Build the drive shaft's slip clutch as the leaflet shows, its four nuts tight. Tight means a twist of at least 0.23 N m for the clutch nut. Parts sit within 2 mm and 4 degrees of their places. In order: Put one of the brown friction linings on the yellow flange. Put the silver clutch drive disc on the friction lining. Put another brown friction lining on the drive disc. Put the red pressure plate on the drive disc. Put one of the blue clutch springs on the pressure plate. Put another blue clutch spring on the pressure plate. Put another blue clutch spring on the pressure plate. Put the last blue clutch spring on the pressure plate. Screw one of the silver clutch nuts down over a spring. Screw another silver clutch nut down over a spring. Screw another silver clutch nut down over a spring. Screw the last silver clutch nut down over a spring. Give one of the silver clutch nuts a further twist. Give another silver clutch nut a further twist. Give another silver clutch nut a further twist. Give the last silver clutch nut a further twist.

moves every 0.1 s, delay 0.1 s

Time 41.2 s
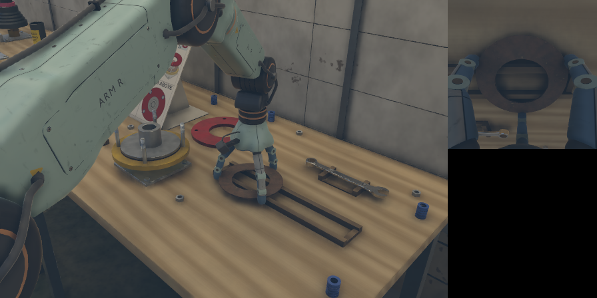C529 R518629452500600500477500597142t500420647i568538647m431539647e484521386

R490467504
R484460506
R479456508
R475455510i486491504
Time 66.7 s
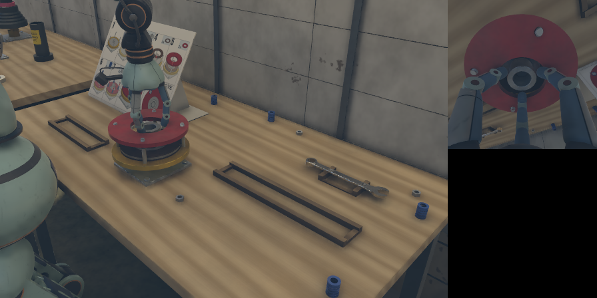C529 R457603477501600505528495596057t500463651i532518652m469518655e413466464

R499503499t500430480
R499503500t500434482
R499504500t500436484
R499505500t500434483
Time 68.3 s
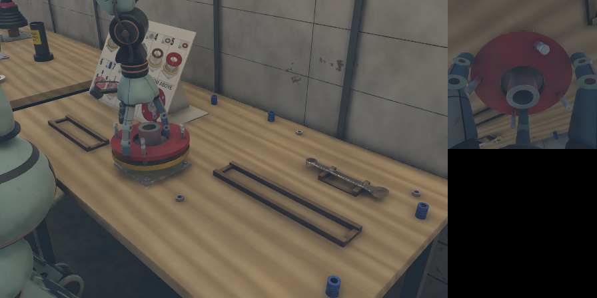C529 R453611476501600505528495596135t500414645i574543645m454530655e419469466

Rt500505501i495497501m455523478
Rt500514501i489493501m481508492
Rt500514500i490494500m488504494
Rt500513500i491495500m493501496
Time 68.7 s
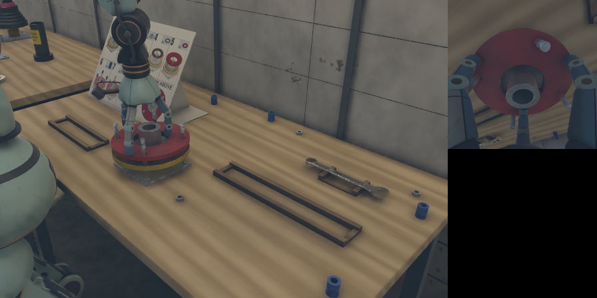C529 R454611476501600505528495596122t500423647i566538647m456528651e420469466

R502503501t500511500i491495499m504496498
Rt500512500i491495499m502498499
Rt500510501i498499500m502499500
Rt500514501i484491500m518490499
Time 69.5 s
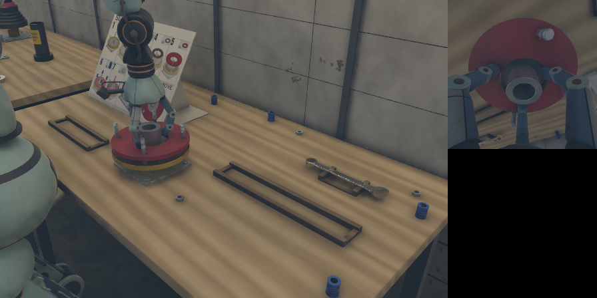C529 R457611476501600504529496596057t500457646i529517645m472516644e421470467

Ri524515501m472517501
Rt500480500i510506499m490507499
Rt500478500i502501500m500501500
Rt500476499
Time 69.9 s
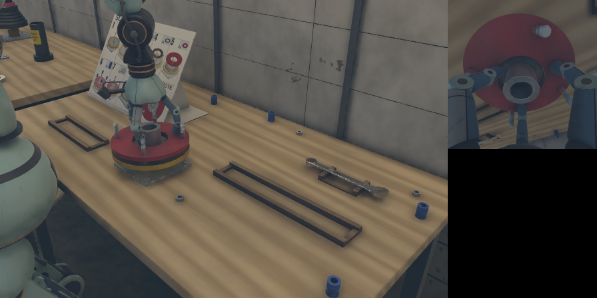C529 R457611477502600504528495596094t500456646i551529647m447531646e421470467

Rt500473499
Rt500471499i499500500m501499500
Rt500469498
Rt500467497
R497502495t500477499i497498500m502498500
Rt500486500i499499500m501499500
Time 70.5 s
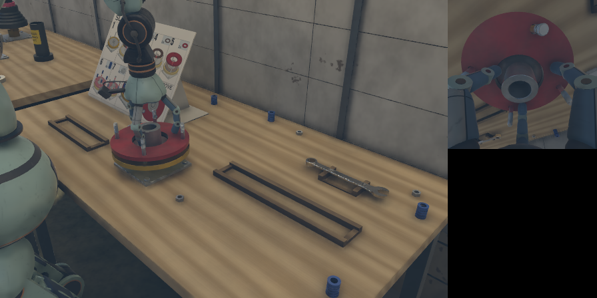C529 R457611478502600505529495596092t500453646i550529647m450529647e421470467

Rt500498501i488493500m512493500
Rt500514498i471483495m529484495
Rt500524494i460477487m541477487
Rt500494501i503502500m497502500
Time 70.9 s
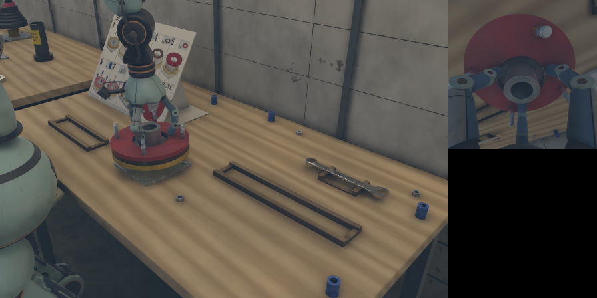C529 R457611477501600505529495596070t500459646i537522646m462522646e421470466

Ri514509502m486508502
Rt500482502i516511502m484510502
Rt500491501i508505501m492505501
Rt500490501i502501500m499501500
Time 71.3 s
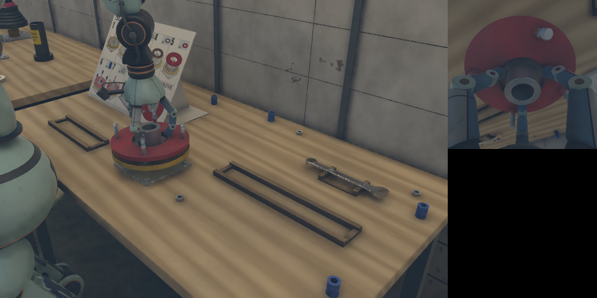C529 R457612477501600505529495596073t500459646i540523646m460523646e421470467

Rt500489501i499499500
Rt500488501m502499500
Rt500487501i499499500
Rt500486501
Rt500485501
Rt500494499i497498500m503498500
R499495498t500502495i491495493m504497498
R499488498t500504495i496498498m504497498
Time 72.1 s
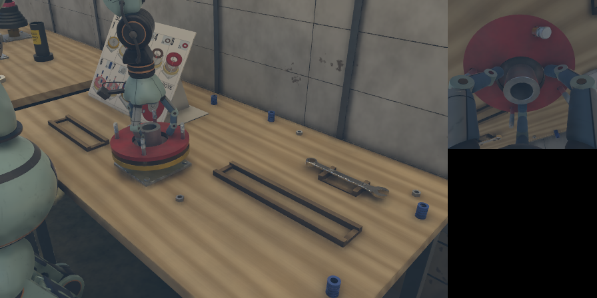C529 R457611477501600505529495596075t500457646i541524646m459523647e421470467

R500478499t500507495i495497494m505497494
R501471501500499500500t500505496i495497492m508496490
R507472506500495498500t500510493i490494490m510495489
R515478513501489495500t500510495i498499500m503499499
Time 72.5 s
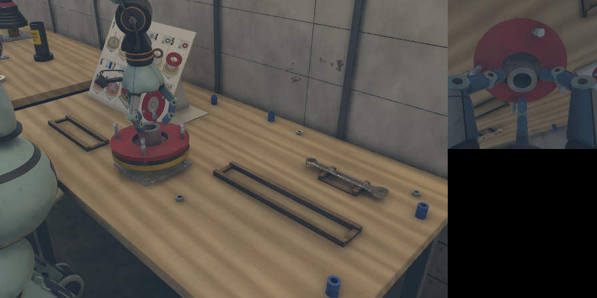C529 R457603476501600505528495596059t500463639i532519639m467519640e412466464

R528485525502480491500t500506499i493496499m506496500
R539492534502472488500t500496501i498499497m502498497
R545496540501467486500t500498498i499499496m501499495
R546498543500466485500t500498497i500500498m499501497
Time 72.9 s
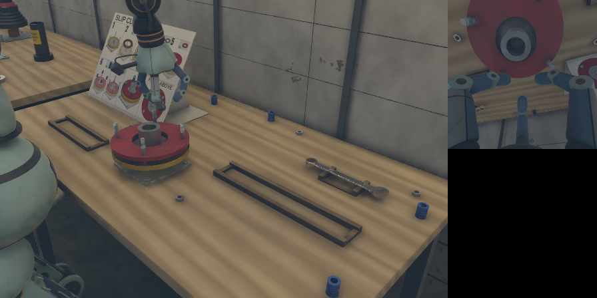C529 R469595486512599508499492600043t500470636i525514635m474515636e410465465

R545500545498467487500t500502497i499500499m501500499
R544502546496468490500t500502499
R541505546494471493500t500500501i498499499m502499499
R538507546493473496500t500506498i490494495m510494495
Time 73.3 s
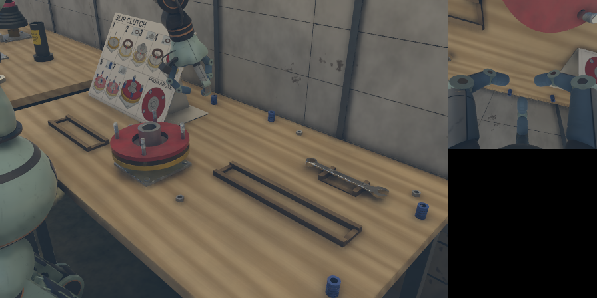C529 R489595505524596514450500587043t500470633i525515632m475515633e421471472

R536509546493474499500t500502499i500499500m501500500
R534510546493475502500i502501501
R531512548493476504500t500499501
R528513549493477504500
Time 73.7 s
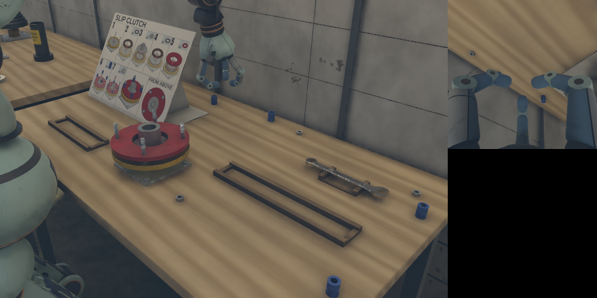C529 R506598524519597511420509560036t500472632i522512631m478513632e434484483

R519514550494479504500
R508514548495482505500
R498513543496486504500
R491512538498491503500
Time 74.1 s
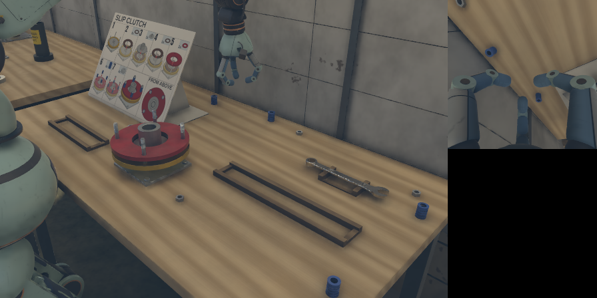C529 R514604545508600506405506531039t500472633i524514632m476514632e445506497

R484511535499494503500
R479511532499496502500
R476512530498497502500
R475512529498498502500
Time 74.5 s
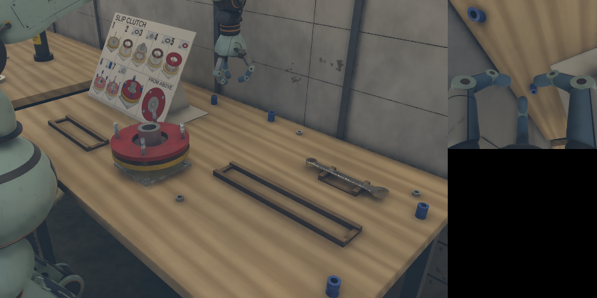C529 R508609561503600503402502520039t500472633i524514632m476514632e444517506

R476514528499498502500
R478516526499498502500
R484518518
R491518510500500501500
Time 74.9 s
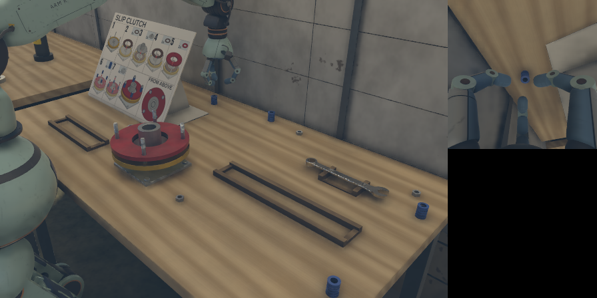C529 R498615573500600500401500517040t500472633i524514632m476514632e441526514

R496512504
R499504502
hold
hold
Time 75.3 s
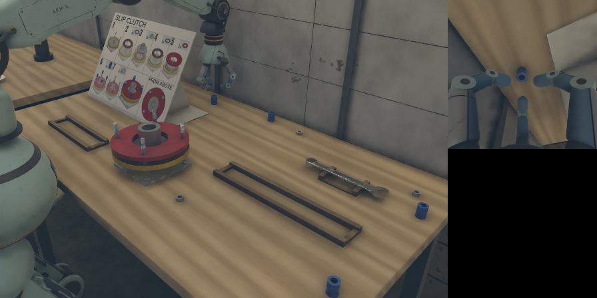C529 R496621576499600500401499517040t500472633i524514632m476514632e441531516

R500507500t500503500i498499501m502498501
R500515501500500499500t500504499i498499499m502498499
R500520502t500502500i498499500m502499500
R500520502t500503499i497498499m503498499
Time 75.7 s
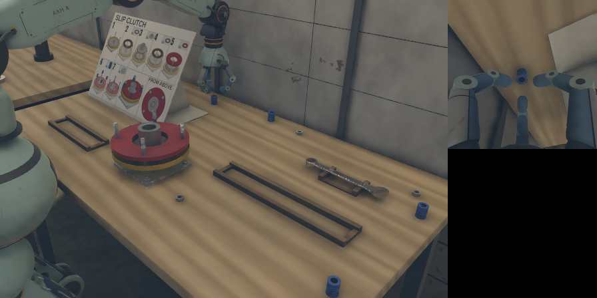C529 R496624576499600500401499517036t500474633i523513632m477513633e441533516

R500517500t500499500i500500501m500500501
R500511500t500502499i497498499m503498499
Rt500499501i501500501m499500501
Rm499500500
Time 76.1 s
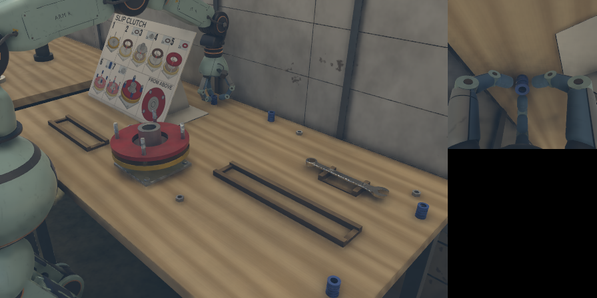C529 R496631577500600500401500517033t500476632i521512632m479512632e441537517

R500500500t500504501i496498501m504498501
Rt500505500m504498500
R500500500499500500500t500505500m505498500
Rt500504500i495497500m505497500
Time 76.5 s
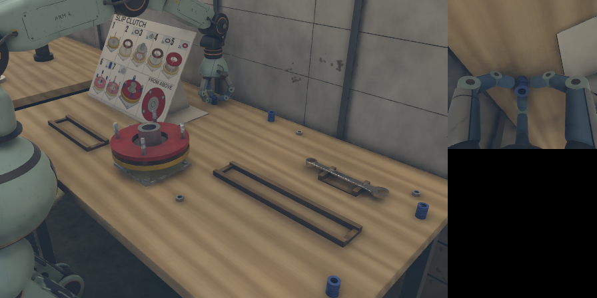C529 R496631577500600500401500517026t500479633i519511633m482510633e441538517

Rt500503500i495497500
Rt500503500i495497500m505497500
Rt500500499i498499498m502499498
Rt500503497i495497495m506497495
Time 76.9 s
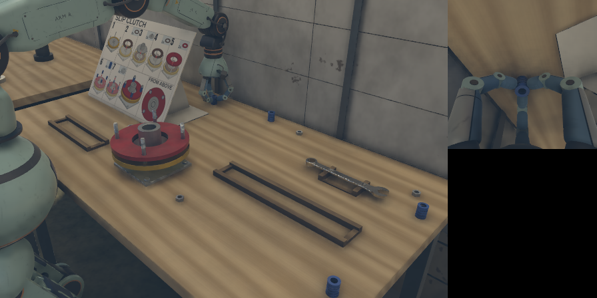C529 R496631577500600499401500517019t500482633i515508634m485508634e441538517

Rt500506495i492495493m509495493
Ri491495494
Ri492496495
hold
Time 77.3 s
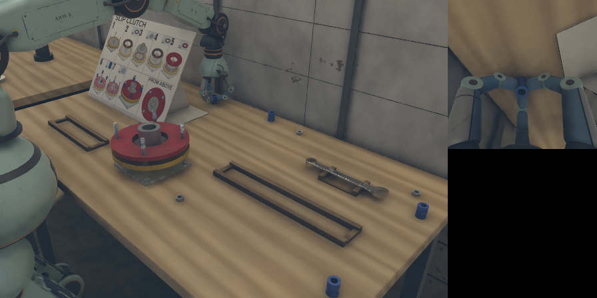C529 R496631577500600499401500517017t500483632i514507632m486508632e441538517

Rt500505497
hold
hold
R500490500
R501480500
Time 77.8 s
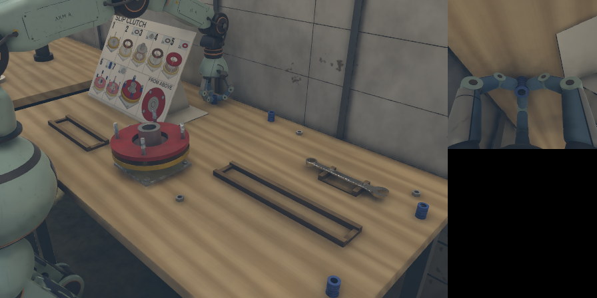C529 R496631577500600499401500517017t500483632i514508632m486508632e441538517

R503471497
R506467492500500499500
R515467482501500498500
R524472471502500498500
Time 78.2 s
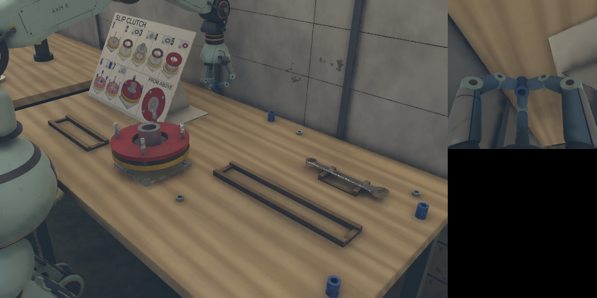C529 R498618574501600500401501517017t500483632i514508632m486508632e441530515

R530477463502500498500
R532481459502500497500
R526482456503500496500
R518480452503501495500
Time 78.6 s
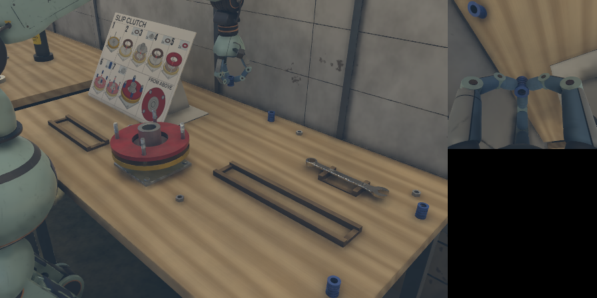C529 R510609557505600503402505517017t500483632i514508632m486508632e444516506

R504478448504502494500
R491478446504502493500
R477478446504503493500
R467480449504503493500
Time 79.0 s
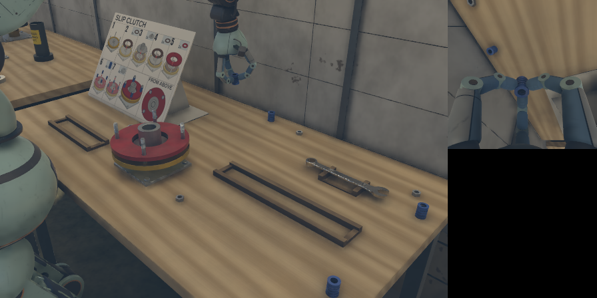C529 R510599535515598510403513520017t500483632i514508632m486508632e440495491

R460483452503503495500
R457486454501503497500
R454489457499502500500i493496496m508494495
R450492459498502504500
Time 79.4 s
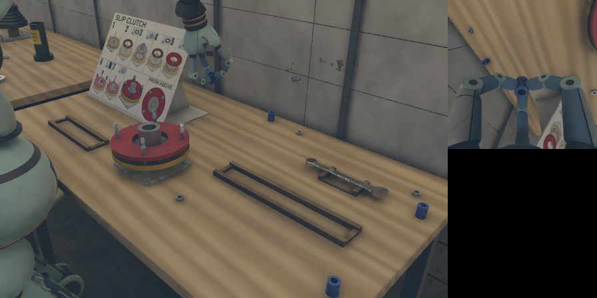C529 R492592515524596513405520525017t500483632i514508632m486508632e423474477

R447498465495502509500
R446503471492501513500
R450508477491500514500
R457512482492500513500
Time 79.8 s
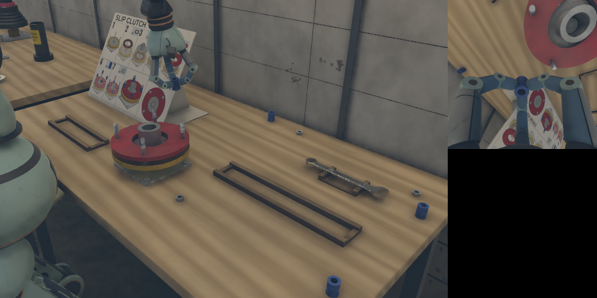C529 R469591501512599506404510526017t500483632i514508632m486507632e410466469

R472516489494500510500
R485516494496500506500
R494510498
hold
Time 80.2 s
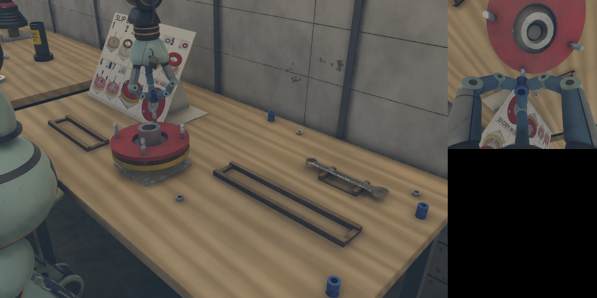C529 R458597496500600499403501526017t500483632i514508632m486507632e410466470

R500501500
hold
R500501500
R500506501
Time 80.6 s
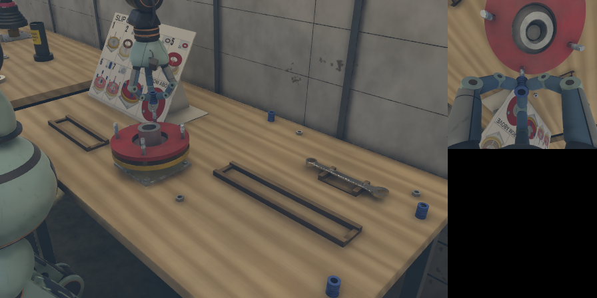C529 R457598496500600499403500526017t500483632i514508632m486507632e411467470

R500512501
R500513501
R499512501
R499511500
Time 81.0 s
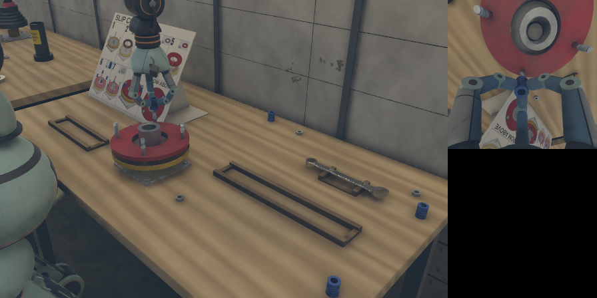C529 R457602497500600499403500526017t500483632i514508632m486507632e414468472

R500512500
R500516500
R500520500
R500517500i494495496m508494494
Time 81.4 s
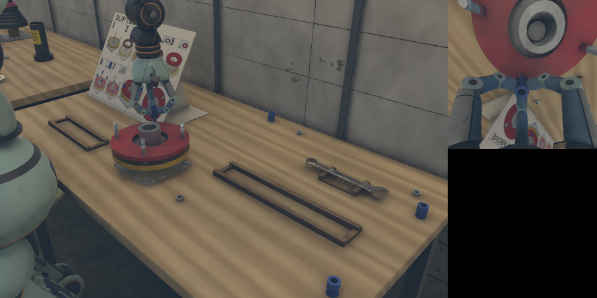C529 R457609497500600499403500526017t500483632i514508632m486507632e418471475

R500510500
R500504500
hold
R500501500
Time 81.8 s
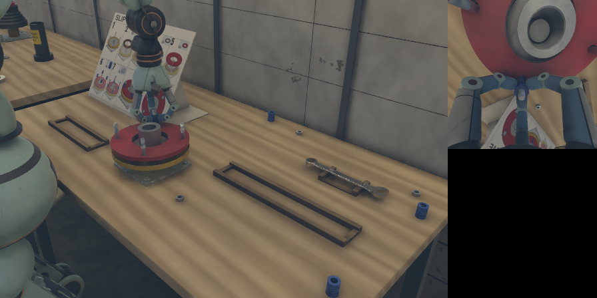C529 R457612497500600499403500526017t500482632i514507632m486507632e422473477

hold
Rt500504498i495497497m506496496
Rt500501499i498499499m502499499
Rt500499500i501500500m499500500
Rt500497500i503502500m497502500
Rt500495500i504503500m496502500
Rt500494500i506504500m494504500
Rt500497501i504503501m496503501
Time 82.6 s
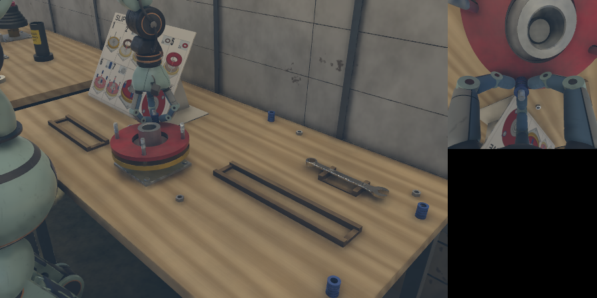C529 R457613497500600499403500526025t500478632i517509632m483509632e422474477

Rt500500501
R500498500
R500490500
R502481500501500499500t500496500i504503500m496503500
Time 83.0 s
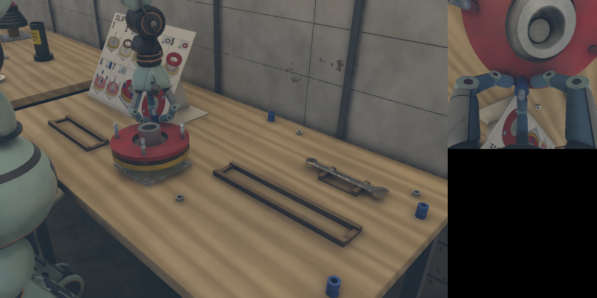C529 R457612497500600499403500526031t500476633i520511633m480511633e421473477

R508475502503500496500
R516473505505500492500
R526478510508500487500
R536485514511500484500
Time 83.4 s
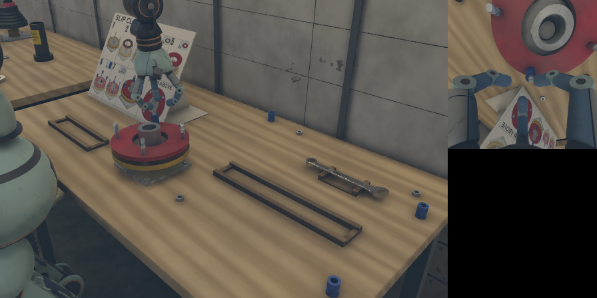C529 R463601499509599505404508526039t500473633i524514633m476514633e414468472

R546491520510500484500
R554495526508500486500
R557499531506500490500
R556501533505500493500
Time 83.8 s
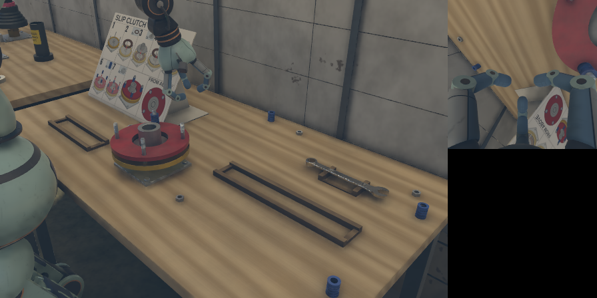C529 R484597508530594517407525528040t500472633i524514633m476514633e417469472

R556506535
R554511535500500499500
R554517536498500503500
R552521535496500506500
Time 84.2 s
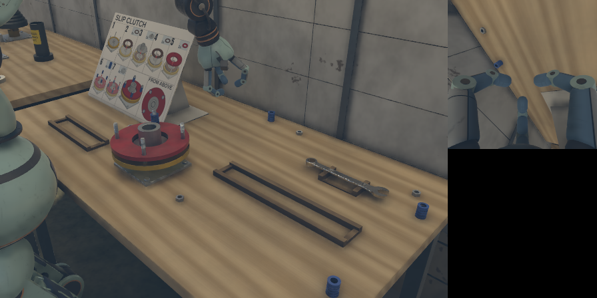C529 R509600522533592519408527528040t500472633i524514633m476514633e431480480

R550524534495500508500
R547525533494500509500
R540526528495500508500
R532525523496500506500
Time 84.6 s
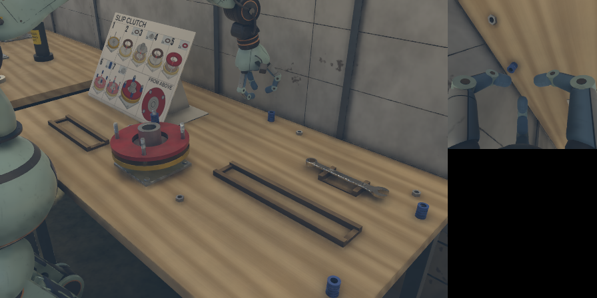C529 R531610535520597511405517526040t500472633i524514633m476514633e449505490

R524522517497500505500
R515521511498500503500
R508517506499500501500
R503509502
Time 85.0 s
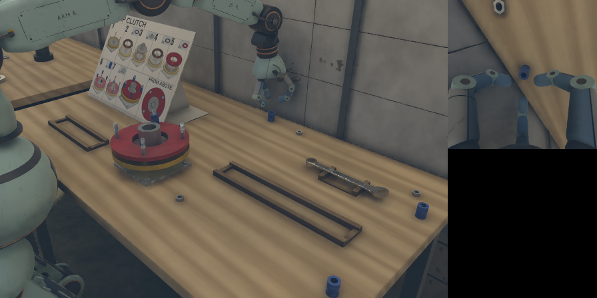C529 R539620541513599507404511526040t500472633i524514633m476514633e458533496

hold
hold
hold
R501507501t500503499i499499499m501499499
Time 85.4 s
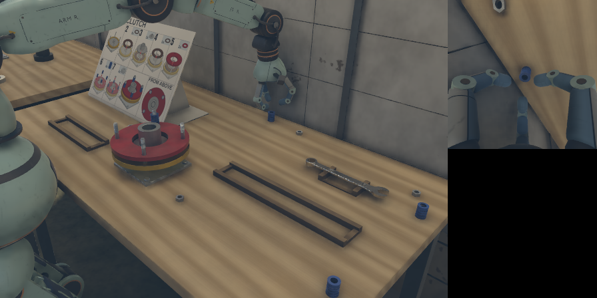C529 R540621541513599507404511526040t500472633i524514633m476514633e458537496

R501514502t500505499i495498498m504497498
R500518501t500503499i498499499m501499499
R500518501t500503499i496498498m504498498
R500515501t500505498i494496497m507496497
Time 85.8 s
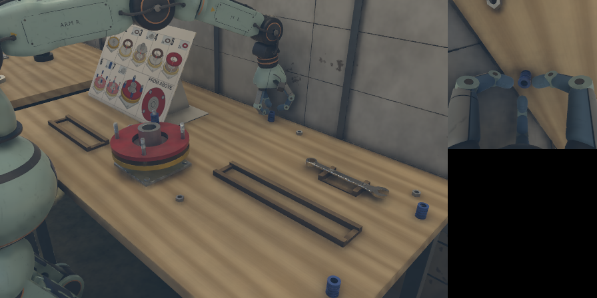C529 R540627542513599507404511526033t500476632i522513631m478512631e459541496

R500511500t500505498i493496497m508496497
Rt500497502i502501503m498501503
hold
Rt500502502i499499503m501499503
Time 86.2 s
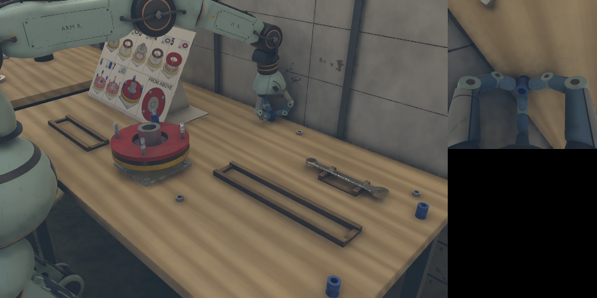C529 R540631542513599507404511526026t500478631i518510631m482510631e459544497

Rm503498501
Rt500505500m504497500
Rt500504500i495498500m505497500
Rt500504500i495498500
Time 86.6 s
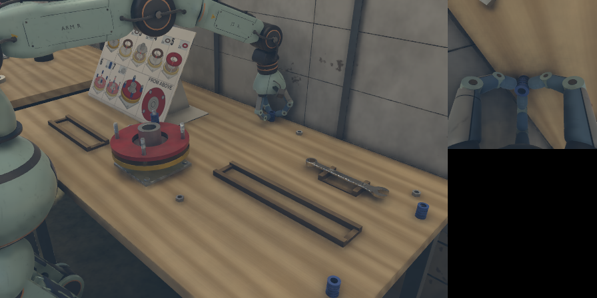C529 R540631542514599507404511526021t500482633i516509633m484509633e459544496

Rt500499500i499500500m501500500
R500501500t500501498i497498497m504498497
Rt500504496i493496494m507496494
Rt500506496i491494493m509495493
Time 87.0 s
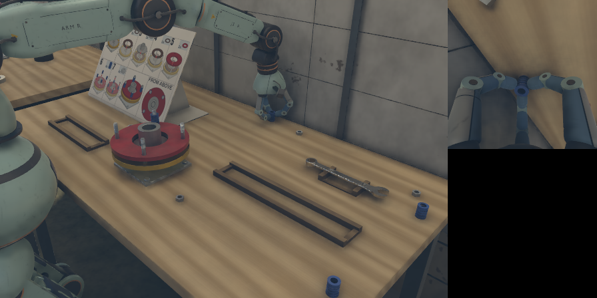C529 R540631542513599507404511526018t500482632i515508633m485508633e459544496

hold
Ri492495495m508496496
hold
hold
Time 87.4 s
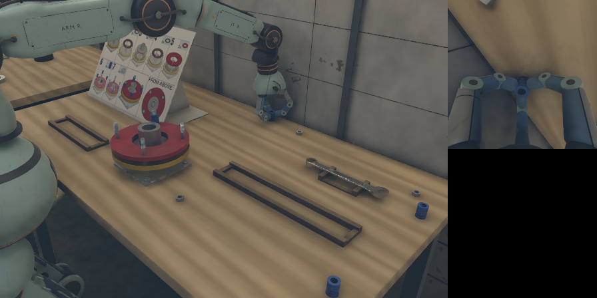C529 R540631542514599507404511526017t500483631i515508632m486507632e459545497

R500490500
R499481498501500499500
R493474492502500497500
R487471485503500495500
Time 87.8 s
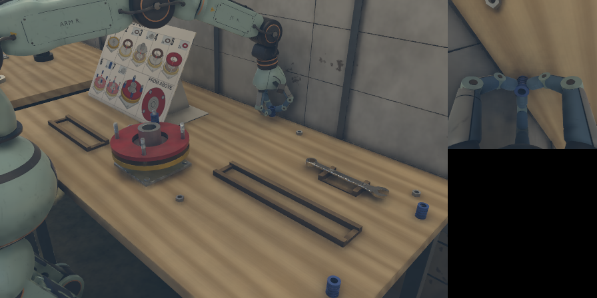C529 R540626541515599508404512526017t500483631i515508632m486507632e459540496

R481469480505500492500
R476468474506500490500
R471468469506499489500
R466469463505499489500
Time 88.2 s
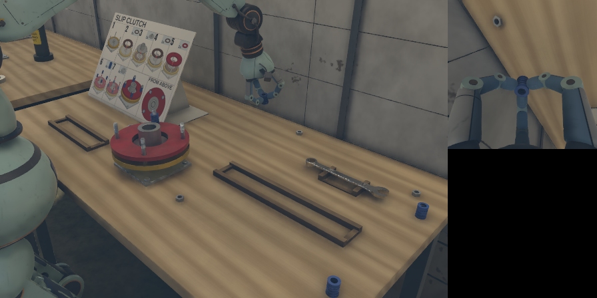C529 R531612532529595516407524527017t500483631i515508632m486507632e451508490

R462471459504500491500
R460475456502500494500i491496494
R459479455499500498500
R460483455497500502500
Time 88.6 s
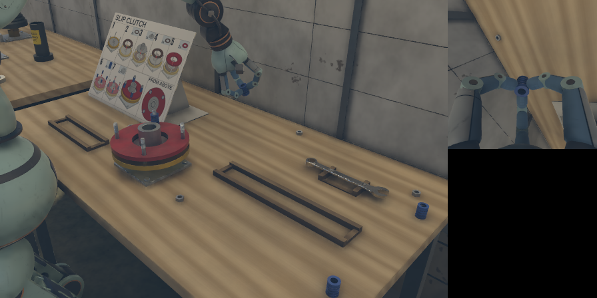C529 R514599515541589521410535528017t500483631i515508632m486507632e435483479

R459486454495500505500
R459490454493499509500
R459492454492499514500
R463496458491500517500
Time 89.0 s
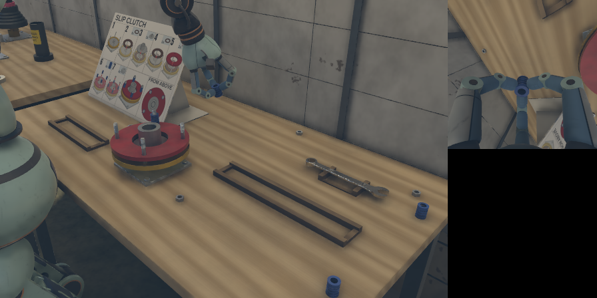C529 R496593496533593515408529525017t500483631i515508632m486507632e421471469

R466500461490500519500
R471504466490499519500
R477508473492499517500
R485513482494500512500
